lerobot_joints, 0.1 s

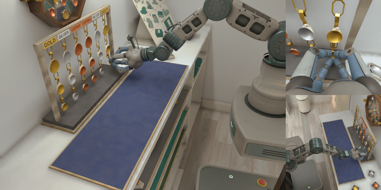R joints 102 -95 59 84 -2 -34 129, 710 -234 83, 94 -8 -34, -29 -74 -61, 13, tips 0 -18 155, 15 0 155, 0 13 155, -15 0 155. Torso joints 516. Base. Camera 287 772 631, 22 -79 -57, -97 -26 -2
{"j1.pos": 101.8, "j2.pos": -95.0, "j3.pos": 59.1, "j4.pos": 84.5, "j5.pos": -2.0, "j6.pos": -33.7, "j7.pos": 128.5, "grip.pos": 8, "thumb_x.pos": 0.0, "thumb_y.pos": -18.4, "thumb_z.pos": 155.5, "index_x.pos": 14.5, "index_y.pos": 0.0, "index_z.pos": 155.2, "middle_x.pos": 0.0, "middle_y.pos": 13.1, "middle_z.pos": 155.0, "ring_x.pos": -14.6, "ring_y.pos": 0.0, "ring_z.pos": 155.3, "t1.pos": 515.6, "forward.pos": 0.0, "left.pos": 0.0, "turn_left.pos": 0.0}

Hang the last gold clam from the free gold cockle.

{"j1.pos": 101.1, "j2.pos": -94.3, "j3.pos": 60.1, "j4.pos": 83.7, "j5.pos": -2.0, "j6.pos": -34.0, "j7.pos": 128.6, "grip.pos": 0, "thumb_x.pos": 0.0, "thumb_y.pos": -14.1, "thumb_z.pos": 153.4, "index_x.pos": 7.8, "index_y.pos": 0.0, "index_z.pos": 152.1, "middle_x.pos": 0.0, "middle_y.pos": 6.2, "middle_z.pos": 151.2, "ring_x.pos": -8.2, "ring_y.pos": 0.0, "ring_z.pos": 151.2, "t1.pos": 515.6, "forward.pos": 0.0, "left.pos": 0.0, "turn_left.pos": 0.0}
